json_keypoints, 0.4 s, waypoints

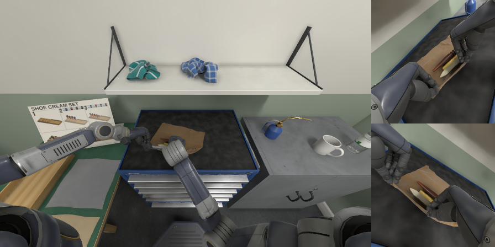R 456 72 995, 7 14 -99, 100 -7 6, 0, tips 16 41 126, 24 52 126, 4 48 126, -13 47 122, -28 49 109. L 488 200 1005, -7 -21 -98, -81 59 -6, 0, tips 14 -40 125, 20 -49 125, 4 -49 126, -13 -47 122, -28 -49 109. Base. Head 0 46. Camera 114 2 1549, 70 0 -72, 0 -100 0
{"right": {"points": [448.2, 55.1, 1114.0, 446.4, 72.4, 994.8, 466.3, 71.0, 996.0], "thumb": [15.7, 41.0, 126.0], "index": [24.3, 51.7, 126.2], "middle": [3.8, 48.0, 126.3], "ring": [-12.6, 47.3, 121.8], "little": [-27.9, 49.1, 109.4]}, "left": {"points": [497.2, 225.3, 1122.2, 480.3, 206.0, 1004.5, 496.4, 194.3, 1005.8], "thumb": [14.0, -39.6, 124.8], "index": [20.1, -48.7, 125.1], "middle": [3.5, -48.9, 126.4], "ring": [-12.6, -47.0, 121.7], "little": [-27.6, -48.6, 109.2]}, "base": [0.0, 0.0, 0.000], "head": [0.002, 0.798]}

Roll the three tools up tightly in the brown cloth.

{"right": {"points": [454.7, 54.4, 1124.2, 452.9, 71.6, 1005.1, 472.9, 70.3, 1006.2], "thumb": [16.7, 65.0, 117.0], "index": [19.8, 37.8, 121.1], "middle": [4.5, 41.8, 123.1], "ring": [-12.6, 47.2, 121.8], "little": [-27.4, 49.6, 109.4]}, "left": {"points": [507.5, 222.7, 1128.0, 490.5, 203.4, 1010.4, 506.7, 191.7, 1011.7], "thumb": [16.8, -58.9, 117.6], "index": [20.3, -38.9, 121.5], "middle": [4.1, -41.6, 123.4], "little": [-27.5, -48.6, 109.3]}, "base": [0.2, 0.0, 0.000]}
